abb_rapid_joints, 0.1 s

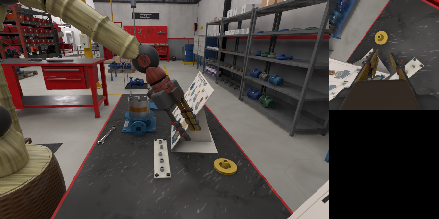R joints 6 4 27 93 1 25 43, 706 -70 142, 52 -5 -86, -67 -65 -37, 40. Torso joints 48. Camera 552 -614 435, 11 93 -36, 99 -12 1
MoveAbsJ [6.2,3.6,27.0,92.7,1.4,25.2,43.1], vmax, fine, tool0;
g_MoveTo 39.9;
Set_torso [48.0];

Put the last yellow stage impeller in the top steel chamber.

MoveAbsJ [6.7,15.2,23.0,80.8,1.0,36.2,38.6], vmax, fine, tool0;
